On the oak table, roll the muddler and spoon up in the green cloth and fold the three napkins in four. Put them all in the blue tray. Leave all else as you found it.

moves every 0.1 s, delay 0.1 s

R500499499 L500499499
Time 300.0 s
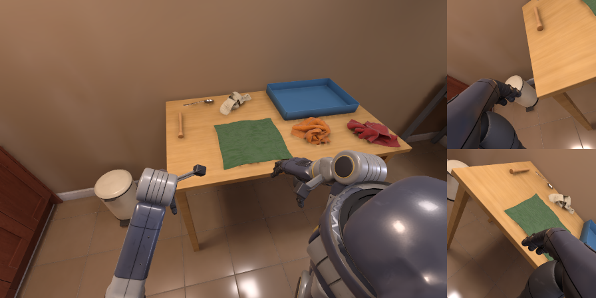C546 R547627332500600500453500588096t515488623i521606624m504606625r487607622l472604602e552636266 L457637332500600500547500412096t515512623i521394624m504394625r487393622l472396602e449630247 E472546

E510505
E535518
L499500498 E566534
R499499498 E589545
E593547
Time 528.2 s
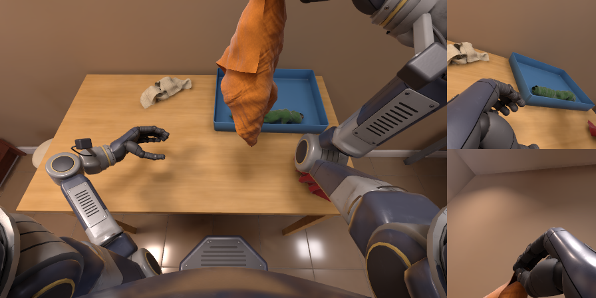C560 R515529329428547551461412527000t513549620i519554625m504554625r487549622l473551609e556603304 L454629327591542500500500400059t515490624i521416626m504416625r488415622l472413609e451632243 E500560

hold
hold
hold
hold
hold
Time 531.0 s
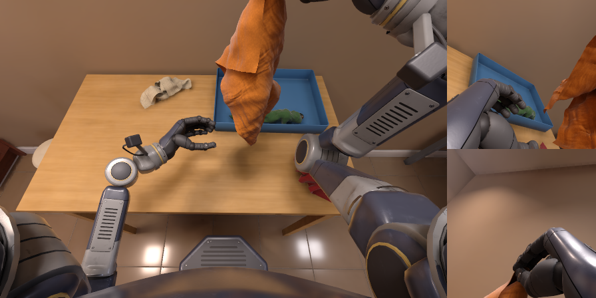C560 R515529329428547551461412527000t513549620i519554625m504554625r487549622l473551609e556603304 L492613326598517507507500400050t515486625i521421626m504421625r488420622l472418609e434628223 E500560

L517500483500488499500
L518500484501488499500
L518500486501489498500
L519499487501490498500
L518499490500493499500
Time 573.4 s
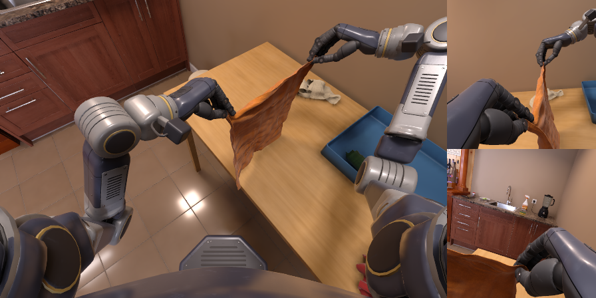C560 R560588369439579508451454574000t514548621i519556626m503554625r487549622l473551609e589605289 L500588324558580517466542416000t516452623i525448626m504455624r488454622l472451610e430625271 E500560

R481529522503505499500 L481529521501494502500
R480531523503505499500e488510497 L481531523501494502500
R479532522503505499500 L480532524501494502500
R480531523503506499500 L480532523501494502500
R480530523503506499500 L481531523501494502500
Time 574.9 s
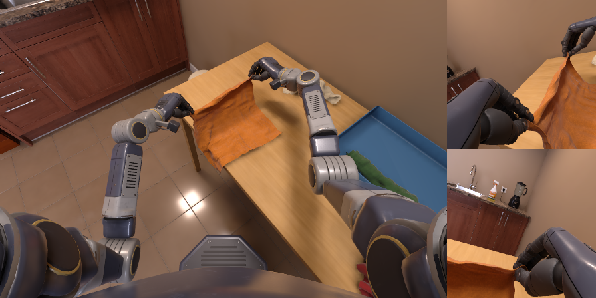C560 R528636410449579535471446579000t514548621i519556626m503554625r487549622l473551609e564612295 L469635364540585534487542410000t516452623i525448626m504456624r488454622l472451610e438631251 E500560

R497502504 L497503503
hold
hold
R500499498 L500499499
hold
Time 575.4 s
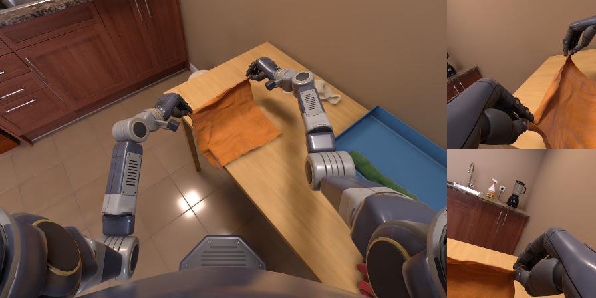C560 R527637412450579536471446579000t514548621i519556626m503554625r487549622l473551609e562610297 L467637366539585535488542410000t516452623i525448626m504456624r488454622l472451610e437631252 E500560

hold
hold
R501499498 L501499499
hold
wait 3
R503497495 L502498496500499500500
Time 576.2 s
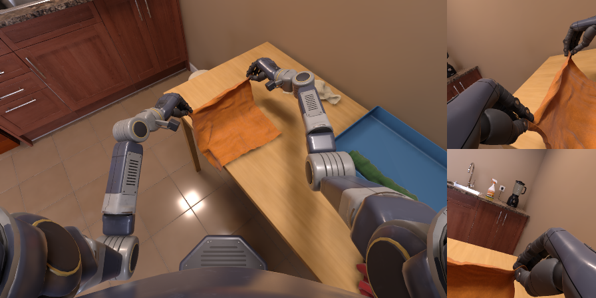C560 R527637412450579536471446579000t514548621i519556626m503554625r487549622l473551609e562610297 L468637366539585535488542410000t516452623i525448626m504456624r488454622l472451610e437631253 E500560

R505496490500499500500 L504497492
R508496486500497500500 L506496489500499500500
R510495484500496500500 L507496487500498500500
R512496482499496500500 L509496485500498500500
R512496480499496500500 L510497484500498500500
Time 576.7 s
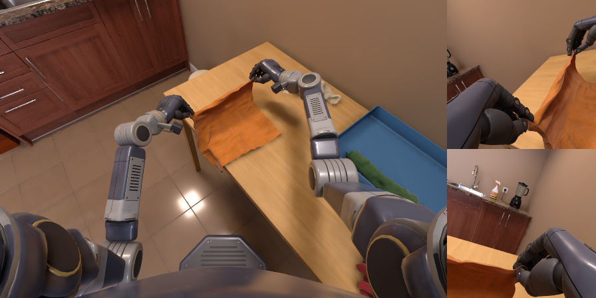C560 R531636407449579535469446578000t514548621i519556626m503554625r487549622l473551609e565613293 L470636363538585536490542410000t516452623i525448626m504456624r488454622l472451610e440632249 E500560

R512497480499497499500 L510497483500498500500
R512497481500497499500 L510498483
R511499481500496500500e509504490 L509500483500499500500
R511501481499496500500 L509501484500498500500
R511503482499497499500 L510503483
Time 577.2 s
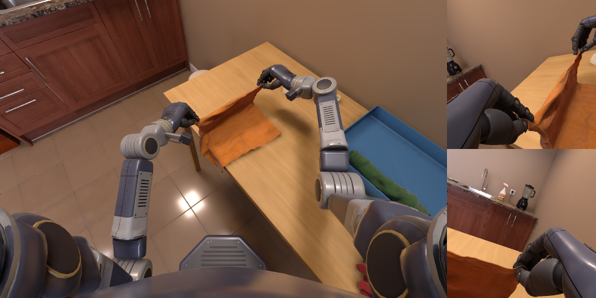C560 R537635396448580530463447576000t514548621i519556626m503554625r487549622l473551609e569617286 L475635354537585537493542410000t516452623i525448626m504456624r488454622l472451610e447632240 E500560

R511506482499497499500 L510506482500499501500
R511508481499497499500 L510508481
R510508481500498499500 L511509481500499501500e520494477
R510509482500498499500 L510510482500498501500e520492477
R510510482499497498500 L509511483500498501500
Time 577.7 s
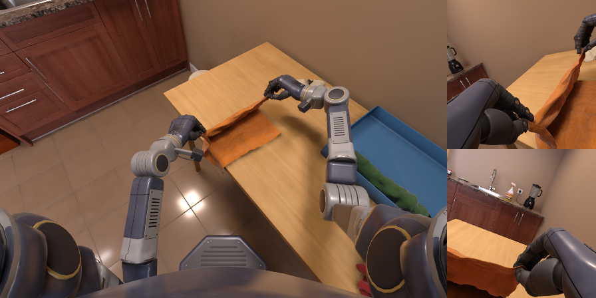C560 R543638386448581527458448575000t514548621i519556625m503554625r487549622l473551609e571621280 L481638344535586538495542409000t516452623i525448626m504456624r488454622l472451610e456630228 E500560

R510510483 L509511483500499501500
R509511484500498499500 L508511484500499501500
R508512485500498498500 L508512485500498502500
R508513484500498498500 L509514485e506492483
R509514484500498498500 L509516485500498501500e500493484
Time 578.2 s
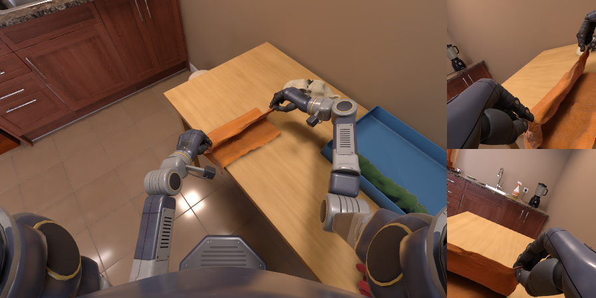C560 R549645378449583524454450573000t514548621i519556625m503554625r487549622l473551609e571624274 L486645336531586539497542409000t516452623i525448626m504456624r488454622l472451610e464624216 E500560

R509516484 L508518485500498501500e498493485
R508516485500499498500 L508518486500498501500e499493487
R507516486500498498500 L507518487500498502500e502493488
R506514488500499498500 L506515489e503493491
R505513489499499498500 L505513490500499501500e502495493
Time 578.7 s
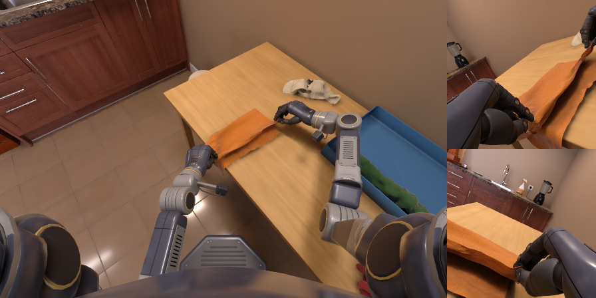C560 R554654370451584523450451572000t514548621i519556625m503554625r487549622l473551609e570626269 L491655329528587540499542409000t516452623i525448626m504456624r488454622l472451610e464620208 E500560

R504509492 L503510493e500497495
R502505495 L502506495e500499498
Le500499499
hold
R499499499 L499500499500499500500
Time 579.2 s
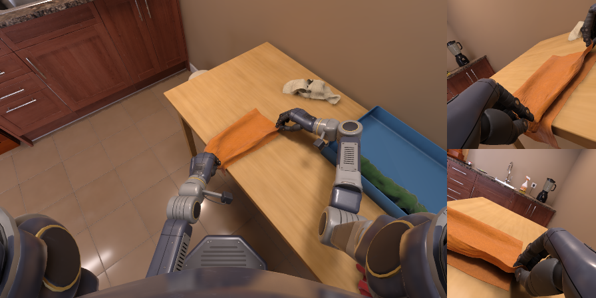C560 R556659366452585521449453572000t514548621i519556625m503554625r487549622l473551609e570627267 L493660326527587540499542409000t516452623i525448626m504456624r488454622l472451610e464618205 E500560

hold
hold
hold
hold
hold
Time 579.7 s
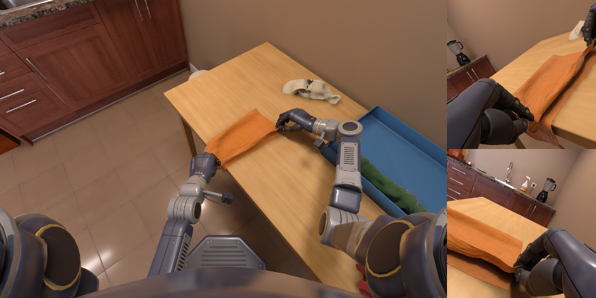C560 R556659366452585521449453572000t514548621i519556625m503554625r487549622l473551609e570627267 L493660326526588541500542409000t516452623i525448626m504456624r488454622l472451610e465618205 E500560

hold
Le493504501
Le487506502
Le485505503
Le485504503
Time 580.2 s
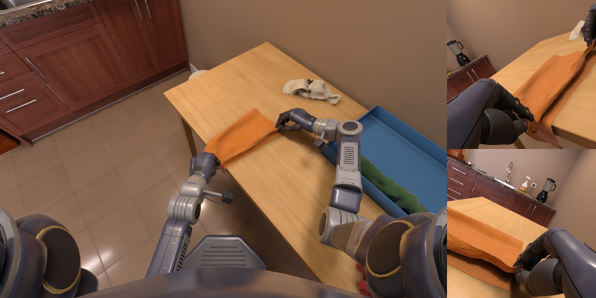C560 R556659366452585521449453572000t514548621i519556625m503554625r487549622l473551609e570627267 L493659326526587541500542409000t516452623i525448626m504456624r488454622l472451610e462619205 E500560

Le485505504
Le485505504
Le485505505
Le484504505
Le483504506
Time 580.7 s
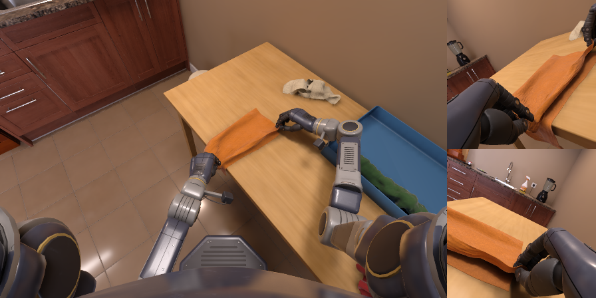C560 R556659366452585521449453572000t514548621i519556625m503554625r487549622l473551609e570627267 L493660326526587541500542409000t516452623i525448626m504456624r488454622l472451610e454622207 E500560

Le483504506
Le483505507
Le483504508
Le483503509
Le483503509
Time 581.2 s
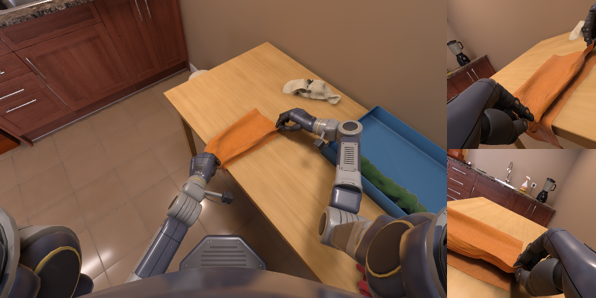C560 R556659366452585521449453572000t514548621i519556625m503554625r487549622l473551609e570627267 L493660326526587541500542409000t516452623i525448626m504456624r488454622l472451610e444624211 E500560

R500500499501500500500 L499500498501500501500e485503508
R500501497 L500502496502499501500e493500502
R499501496502501500500 L501503494503497501500e501498495
R499502495503501500500 L501505491504496502500e508495489
R499503494504501500500 L502506490505496502500e512494486
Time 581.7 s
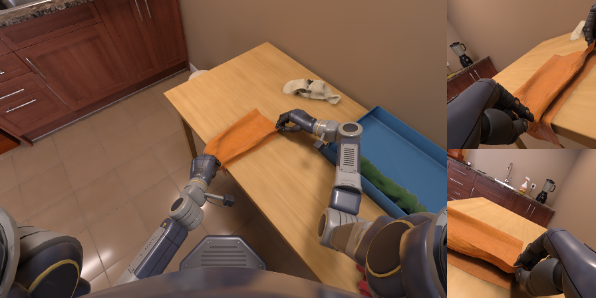C560 R556659365452585523449452571000t514548621i519556625m503554625r487549622l473551609e569627265 L493660324524587543501545411000t516452623i525448626m504456624r488454622l472451610e439624212 E500560

R499502494504501500500 L503506490505496502500e513494487
R499502495503501500500 L503505491505497502500e510495490
R499502496503501500500 L502503493504498502500
L501502495502498501500
L500501497501499500500
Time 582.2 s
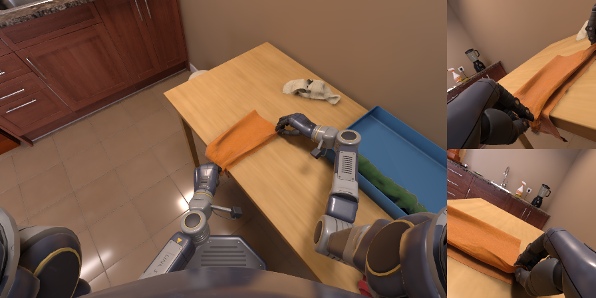C560 R555661363452583530451447569000t514548621i519555625m503554625r487549622l473551609e567629262 L494663320518583552505552415000t516452623i525448626m504456624r488454622l472451610e444621206 E500560

R499499499
hold
hold
R501499498t504517491m501493497 L500499497t502479489i494517493r500499500
R503498497t503508496i501491496m501498498r500505500l499504500 L501499496t501489494i495510495m500498499r499494500l499495500
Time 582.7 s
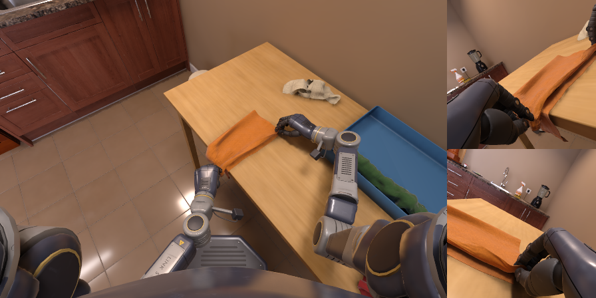C560 R555661363452583530451447569000t514548621i519555625m503554625r487549622l473551609e566629261 L494663320518583553505553415000t516452623i525448626m504456624r488454622l472451610e443621206 E500560

Rt502493501i501501499m501504500r500511500l499507500 Lt500507500i497498498m500487501r499488500l500490500
Rt501484503i501507500m500508500r501509499l500510500 L500500498t500517502i499491500m500484502r500489500l500483501
Rt501482503i500507500m500508500r500509500l500510500 Lt500520503i498491499m500482503r501492500l502493500
Rt500486502i500506500 Lt499521504i498493499m501483503r501493500l501494499
Rt500495500r500504500l500504500 Lt500506501i499499499m500495501r500497500l500500499
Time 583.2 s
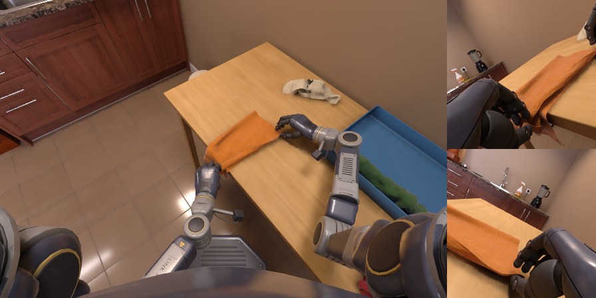C560 R556661363453583530451447569014t515533624i521562625m504562625r488560622l472562609e566629261 L495663319517583553505553415013t515466624i521438626m504439625r488441622l473438610e443621206 E500560

R501499497500500499500t500499500r500503500l500503500 L500499496t500502500i500499500m500499500r500496500l500496500
R504499495t500499500i500501500m500501500r500503500l500503500 L502499493i500499500m499500500r500497500l500496500
R507499492499500499500 L503499489499500500500r500497500
R509498491498500499500t500498500i500502500m500502500r500502500l500502500 L503499487t500502500i500498500m500498500r500497500l500497500
R509497490497500498500 L502499486499500500500
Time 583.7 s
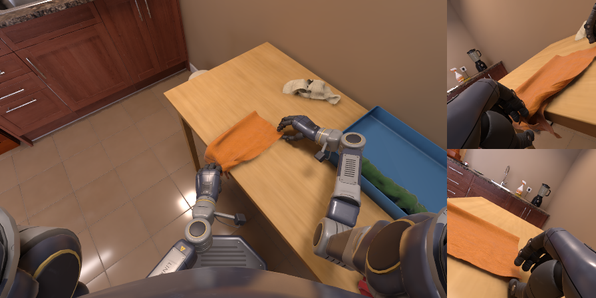C560 R559661360454584529450448570020t515529624i521564625m504564625r487565622l472567609e566629260 L496663316517583552505552415020t515471624i521436625m503435626r488435622l473433609e442620205 E500560

R508497490497500498500t500498500i500503500m500503500r500502500l500502500 L501499486498500500500t500503500i500498500m500498500r500498500l500498500
R506497491497500498500r500502500l500502500 L499498488498500500500i500498500r500498500
R505494492497501498500t500497500i500503500m500503500r500503500l500503500 L496497489498500500500t500502500i500498500m500498500r500498500l500498500
R503488491497503498500 L492493489498501500500t500502500i500498500m500498500r500498500l500498500e500489486
R501480490497505497500t500496500i500503500m500503500r500503500l500503500 L490489487498503499500t500502500i500498500m500498500r500498500l500497500e499485482
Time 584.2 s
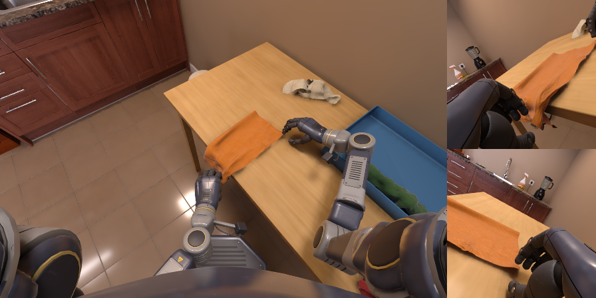C560 R563658355457587525449454573026t515526624i521568625m504568625r487568622l472570609e566630258 L495662309517585549505549413026t515474624i521433625m504433626r488432622l473430609e441617200 E500560

R498474489496507497500l500503500 L487486485497504499500t500503500i500497500m500497500r500497500l500497500e497483480
R497470489495509498500t500497500i500503500m500503500r500503500l500503500 L485484485496504500500e494482481
R497470489496509498500t500497500i500503500m500503500r500503500l500503500 L485483486497504500500t500504500i500496500m500497500r500497500l500497500
R497472490496508498500t500497500i500503500m500503500r500503500l500503500 L487484488498504500500t500502500i500498500
R497478492497507498500t500497500i500503500m500503500r500503500l500503500 L490487491498503500500t500504500i500496500m500496500r500496500l500496500
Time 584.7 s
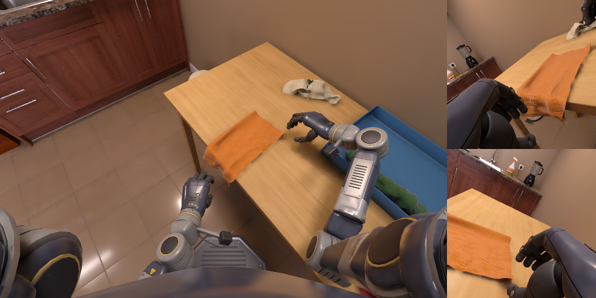C560 R563644350465591524459463583035t515522624i521572625m504572625r487572622l472574609e562631253 L488654301521588543499544410034t515478624i521429625m504429626r488428622l473426609e438607190 E500560

R497485495498505499500 L493491494499502500500
R499491498 L496496496499501500500i500498500r500498500
R500497499
hold
hold
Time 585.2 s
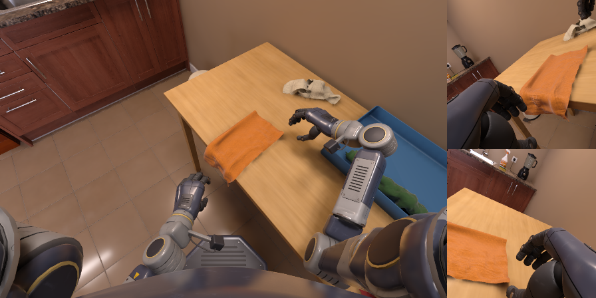C560 R562638348468592523464465587040t515520624i521574625m504574625r487575622l472577609e561632252 L486651299523589540496542409040t515481624i521426625m504425626r488425622l472423609e432604189 E500560

hold
hold
B500501499
B500506492
B500513482
B501521472
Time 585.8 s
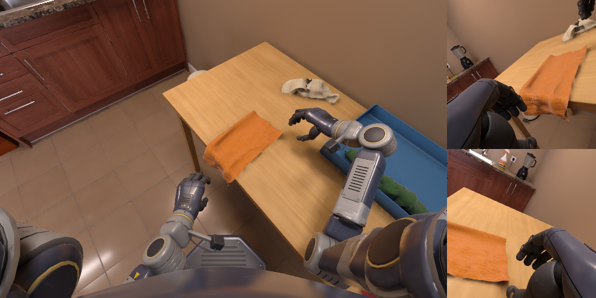C560 R562638348467592523464465587040t515520624i521574625m504574625r487575622l472577609e560632252 L486651299522589540496542409040t515481624i521426625m504425626r488425622l472423609e432604189 E500560

B501528463
B501535454
B502541446
R499499499 B503546439
B503550434
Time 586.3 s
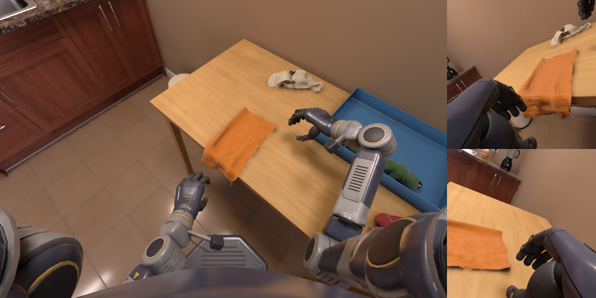C560 R562638348468592523464465586040t515520624i521574625m504574625r487575622l472577609e562632254 L486651299523589540496542409040t515481624i521426625m504425626r488425622l472423609e435604188 E500560

B504553429
B504555425
B504557423
B504558423
B505557424
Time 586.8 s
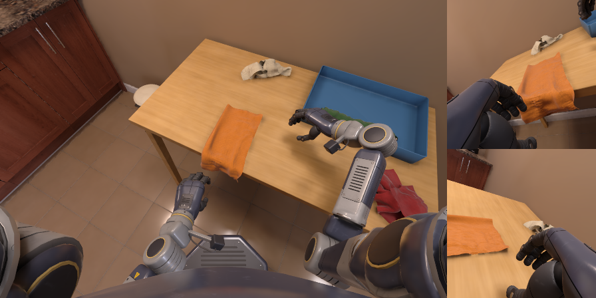C560 R562638348468592523464465586040t515520624i521574625m504574625r487575622l472577609e563632254 L486651299523589540496542409040t515481624i521426625m504425626r488425622l472423609e436604187 E500560

B505555426
B504553429
B503550433
B502545439
B502539447
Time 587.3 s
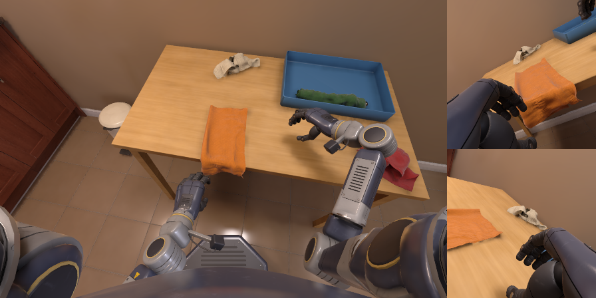C560 R562638348468592523464465587040t515520624i521574625m504574625r487575622l472577609e563632254 L486651299523589540496542409040t515481624i521426625m504425626r488425622l472423609e436604188 E500560

B502533455
B501527464
B500520473
B500513483
B500506493
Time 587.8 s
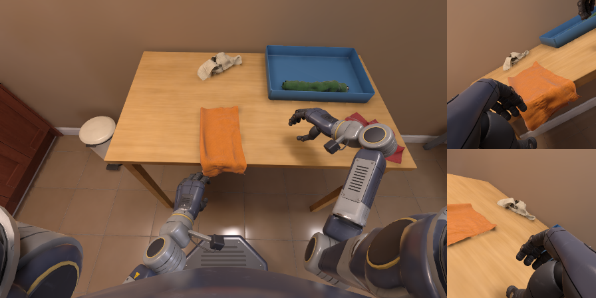C560 R562638348468592523464465587040t515520624i521574625m504574625r487575622l472577609e562632252 L486651299523589540496542409040t515481624i521426625m504425626r488425622l472423609e434604189 E500560

hold
hold
hold
hold
hold
